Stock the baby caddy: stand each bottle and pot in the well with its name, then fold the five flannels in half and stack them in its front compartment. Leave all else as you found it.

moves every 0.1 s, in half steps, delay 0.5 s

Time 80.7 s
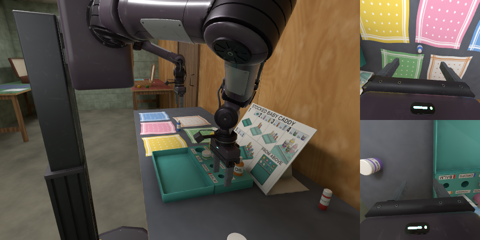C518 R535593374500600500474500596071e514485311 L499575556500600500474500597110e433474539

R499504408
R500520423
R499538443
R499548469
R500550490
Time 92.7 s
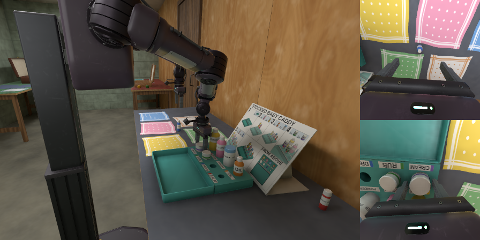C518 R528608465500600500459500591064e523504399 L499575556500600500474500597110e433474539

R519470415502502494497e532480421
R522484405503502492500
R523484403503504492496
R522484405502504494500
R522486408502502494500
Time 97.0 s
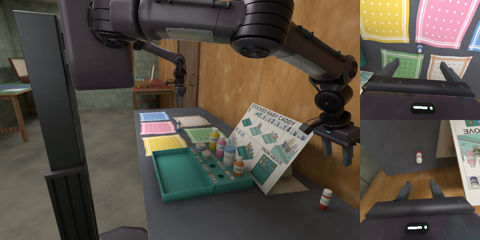C518 R624573377538592507482500598050e533484341 L499575556500600500474500597110e432474539

R496508499e504504514 L498508499e510512497
R496520499e504518514 L498522499e510526497
R496534499e504534514 L496536499e510536497
R497540500e504540514 L498538499e512538497
R498542499e504544514 L498542499e512542497
R498534499e504542511 L498536499e510540497
R496538499e504544511 L497538500e510542497
R496538499e504544511 L496538499e510544497
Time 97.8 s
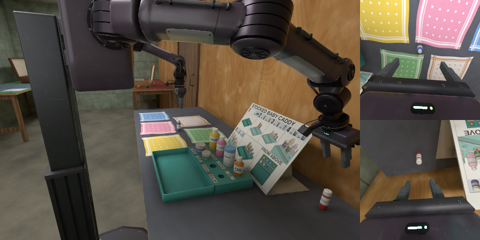C518 R624576377538592507482500598050e533488342 L499578556500600500474500597110e433478539

R496538499e504546511 L497540498e507542498
R497536500e504544511 L498538499e510544497
R497538498e504544511 L498536499e510544497
R498528499e503538510 L498528499e507536498
R497514498e504524508 L497514500e507524498
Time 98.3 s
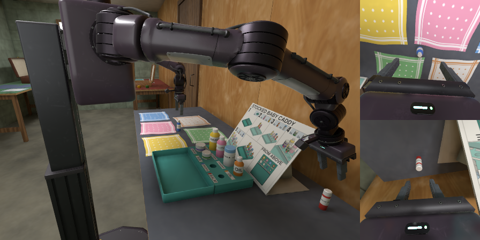C518 R624588377538592507482500598050e533499342 L499590556500600500474500597110e433490539

hold
R496496499 L497498498
hold
hold
R500510500500500500497
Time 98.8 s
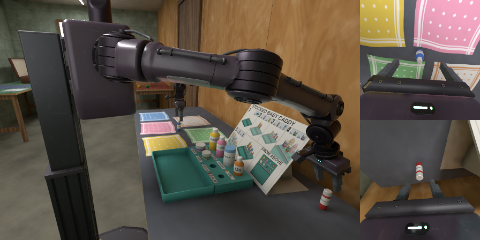C518 R624598377538592507482500598050e533508341 L499600556500600500474500597110e433499539

R503522500500500500495
R506530502
R506534502
R507536501
R507536501500500500495
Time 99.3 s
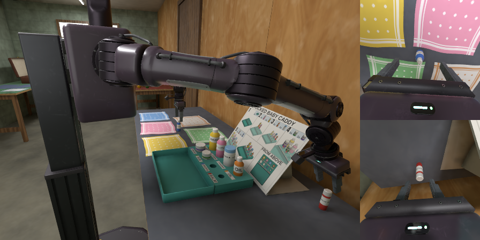C518 R624598377538592507482500598050e533509342 L499600556500600500474500597110e433499539

R504528501
R503518500
R498508499
hold
hold
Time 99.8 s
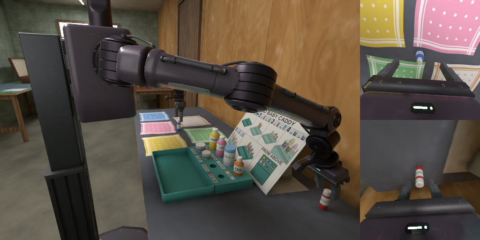C518 R627607377538592507482500598040e534515350 L499600556500600500474500597110e433499539

hold
hold
R496498499498500499497
hold
hold
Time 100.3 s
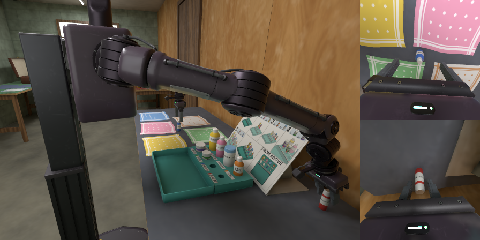C518 R628611377538592507482500598040e535517353 L499600556500600500474500597110e432499539

hold
R496498499501500498497
hold
R495498496500500500497
hold
R496496499500500500497
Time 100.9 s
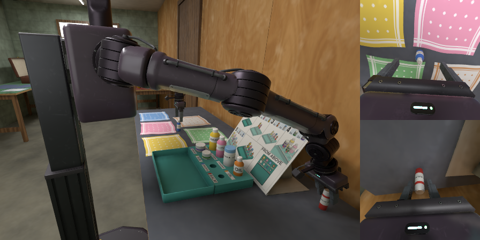C518 R628611377538592506482501598037e535517353 L499600556500600500474500597110e432499539

hold
R496498499500500500497
hold
R496498499500500500497
hold
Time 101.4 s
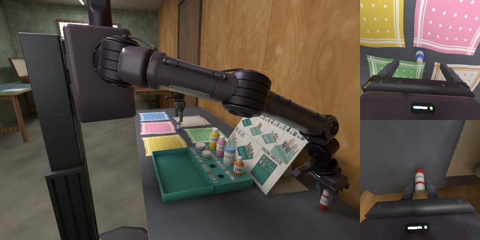C518 R628611377539592507482500598028e534517352 L499600556500600500474500597110e432499539

R496498499500500500497
hold
R496498499500500500497
R496498499500500500497
R496498499500500500497
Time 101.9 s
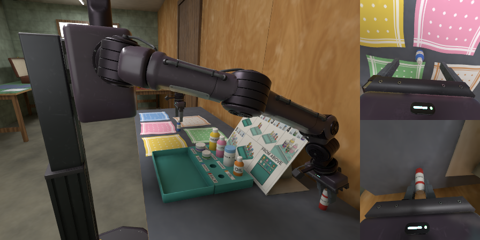C518 R628611377538592507482500598022e534517352 L499600556500600500474500597110e432499539

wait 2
R496486499500500500497
R496472499
R492456497
R484448495
R462450487
R436462480e477466423
R419474474e466476414
R409484474e459484417
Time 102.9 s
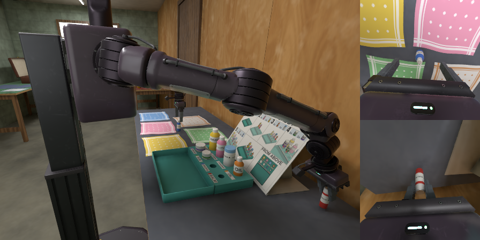C518 R628607377538592506482501598022e534514349 L499600556500600500474500597110e432499539

R406488474
R407488475
R406490477
R405492481
R405490494
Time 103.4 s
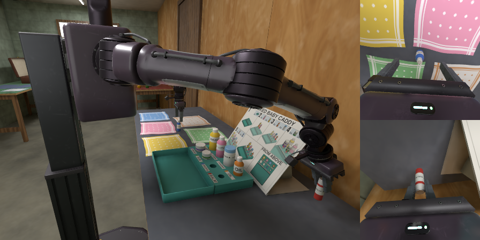C518 R613597373539592506482501598022e526506326 L499600555500600500474500597110e432500539

R406490510
R409494528500496500500
R415496543500492500500
R426496558502490501500e510496510
R433496569500490503500
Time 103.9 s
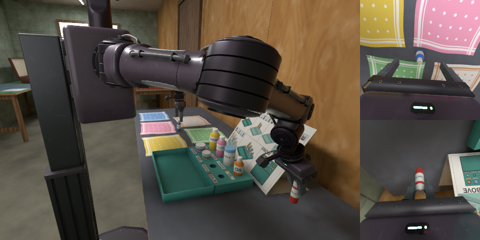C518 R588594367539592506482501598022e512505309 L499600555500600500474500597110e433500539

R440498575499490502500
R445500579500490500500
R448500581500490500500
R447500580500490500500e556504562
R450500576500490500500
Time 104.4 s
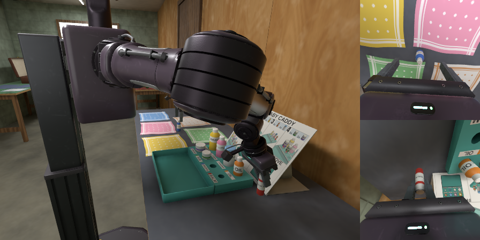C518 R565593378538592509477500597022e510504307 L499600555500600500474500597110e433499539

R456502565500492500500
R468518546
R482532526500496500500
R490530510
R496522499
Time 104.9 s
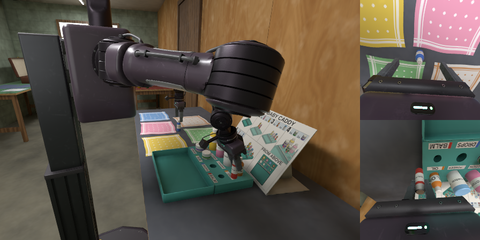C518 R550593400537592512467500595022e524506322 L499600556500600500474500597110e433499539

hold
R498502499
hold
hold
hold
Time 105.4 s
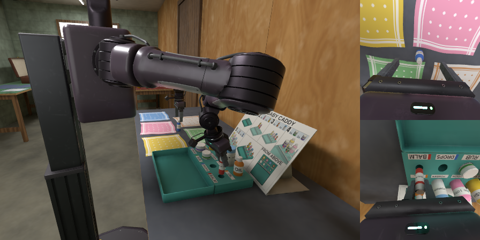C518 R544599409536592513464501593022e528510330 L499600556500600500474500597110e433499539

hold
R500498497
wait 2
R501500498
R501502498
R500504497
R498504499
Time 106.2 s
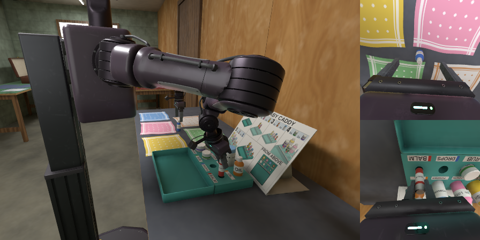C518 R544600409536592514464501593022e528510329 L499600556500600500474500597110e433499539

R498506499
R498506499
R498506499
R498506499
R498508499
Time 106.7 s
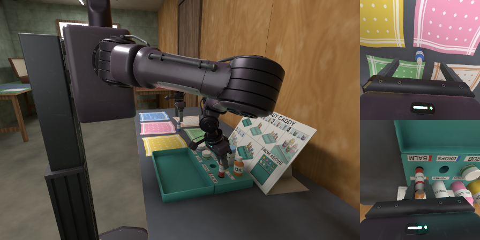C518 R545601409536592514464501593022e528510329 L499600556500600500474500597110e433499539

R498512499
R498516499
R500518497
R500518497e502502507
R498518499
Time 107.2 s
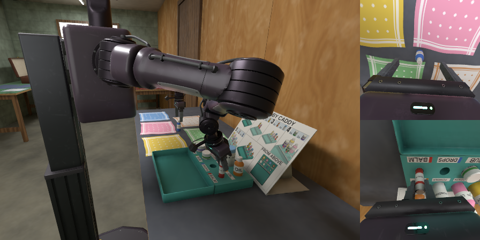C518 R545603409536592514464501593022e528511330 L499600556500600500474500597110e433499539

R498516499
R497516498
hold
hold
hold
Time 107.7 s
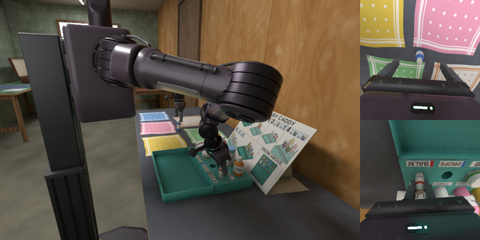C518 R545608409536592514464501593022e528513331 L499600556500600500474500597110e433499539

R498502499500500500523
L498498499
hold
hold
hold
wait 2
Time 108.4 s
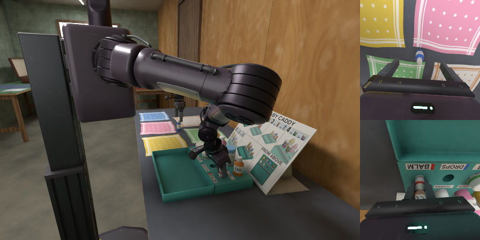C518 R545610409537592514464501593022e528514331 L499600556500600500474500597110e433499539

hold
R498486499 L498504499500498500491
R498472499 L500512497500498500483
R498456499 L500516497
R501444496 L500514497500500500474
R504436485500502503500 L497514498
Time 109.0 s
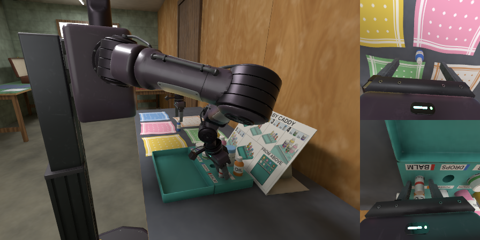C518 R545611409537592513464501593045e528514331 L499600556500600500474500597110e433499539

R511436470498502506500 L497514498501500498476
R523456442497504510500e475470455 L498514496
R532478418496506512500e462476445 L500514497500500500492
R534490409496506515500 L500514497
R535494408495506516500 L500514497500500500491
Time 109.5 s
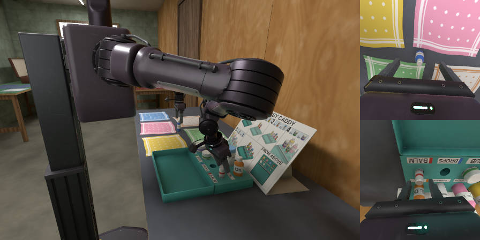C518 R545600409536592514464500593045e527509328 L499604556500600499474501596092e434501539

R536494409495506516500 L500514497
R534494412496504515500 L498514499500500500492
R530494417496504512500 L498514499
R528494423496504512500 L498512499
R524494435496504512500 L498506499
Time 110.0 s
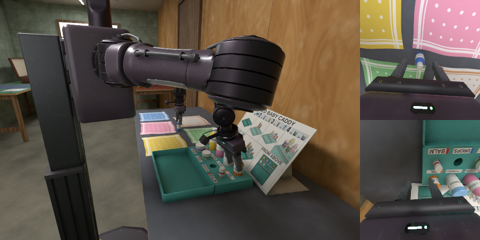C518 R552591390526596509468500595045e516504313 L499608555500600500474500596060e435504538

R518494448497504508500
R513496464496504505500
R507498478498502503500
R501498488
hold
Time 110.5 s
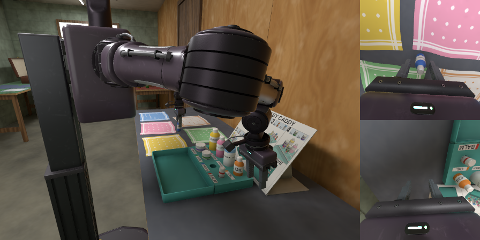C518 R562590367514599505472499596045e509503307 L499612555500600499474500596050e437505538

hold
hold
hold
hold
R499498502
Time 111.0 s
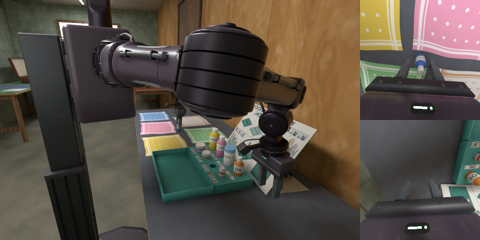C518 R565589360510599503474500596045e509503306 L499612555500600500474500596050e436505538

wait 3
L497500498500500500497
hold
L497498500
hold
hold
L498500499501500498497
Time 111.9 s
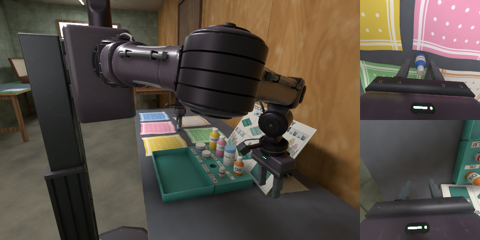C518 R565589360510599503474500596045e509503306 L499612555500600500474500596050e436505538

hold
L498498499500500500497
hold
L498498499500500500497
hold
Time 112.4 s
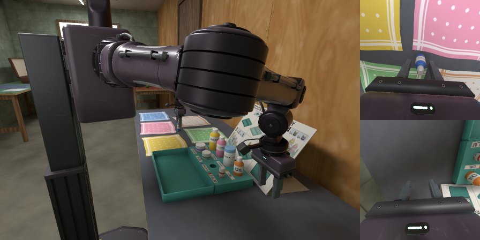C518 R565589360510599503474500596045e509503306 L499612555500600500474500596044e436505538

L497498500500500500497
hold
L498500499500500500497
hold
L497498500500500500497
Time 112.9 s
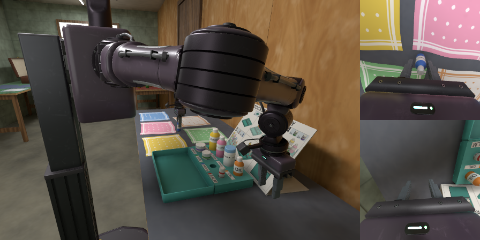C518 R565589360510599503474500596045e509503306 L499612555500600500474500596038e436505538

L497498500
L497498500500500500497
hold
L497498498500500500497
hold
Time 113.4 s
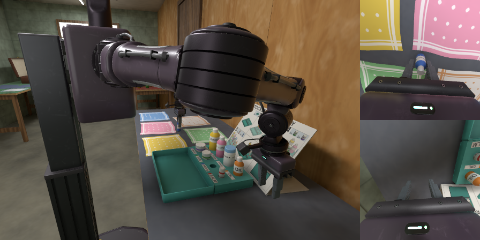C518 R565589360510599503474500596045e509503306 L499612555500600500474500596029e436505538

L498498499500500500497
L497498500500500500497
L497500500500500500497
hold
hold
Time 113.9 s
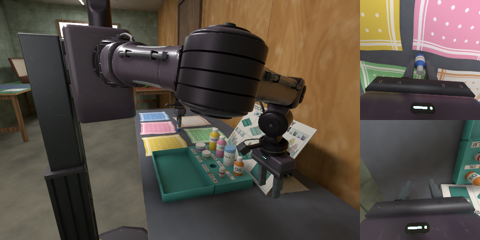C518 R565589360510599503474500596045e509503306 L499612555500600500474500596027e436505538

L498486499
L498472499
L498458499e497476500
L498444499
L497428500
L501420493
L509436466500502500500
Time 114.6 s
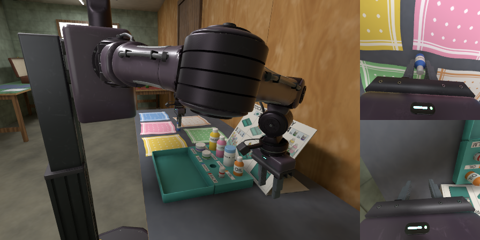C518 R565589360510599503474500597045e509503306 L499609555499600500474500596027e436504538

L517456437
R498500499 L522478418500502500500
L525492410500502500500e530494491
L525500407500502500500e541496487
L526500406500504500500e541500487
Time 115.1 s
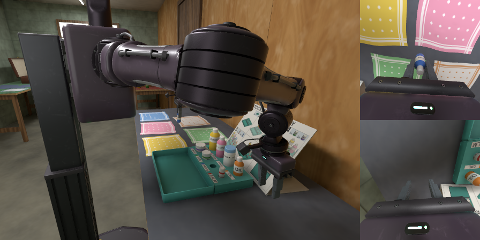C518 R565589360510599503474500596045e509503306 L500592552500600500474500597027e432496539

L525500407e546504483
L525498407e549500480
L526498409498502499500e554486474
L526498409e559482468
L524498409499504502500
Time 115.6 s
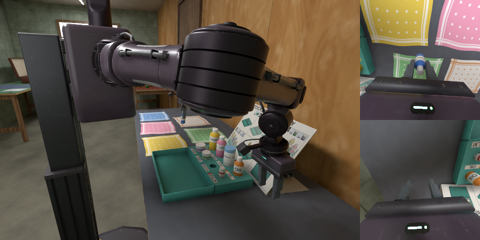C518 R565590360510599503474500597045e509503306 L508589528500600501476499597027e438495537

L524498409
L525498410498502499500
L525500410498502499500
L524500409500502500500
L524498409500502500500e557500443
